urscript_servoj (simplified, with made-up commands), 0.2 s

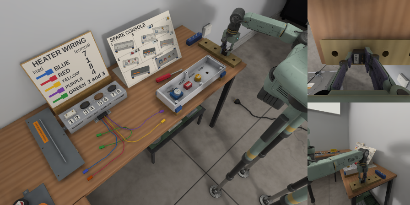R joints 75 97 -84 106 -81 94 -69, 678 -176 48, 0 0 -100, 98 18 0, 31. Torso joints 618. Base. Camera -10 743 960, 51 -28 -81, -51 -86 -2
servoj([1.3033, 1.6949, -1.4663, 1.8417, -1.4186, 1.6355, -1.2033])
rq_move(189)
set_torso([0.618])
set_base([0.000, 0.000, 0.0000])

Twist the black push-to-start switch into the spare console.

servoj([1.3029, 1.7013, -1.4583, 1.8389, -1.4105, 1.6420, -1.2038])
rq_move(210)
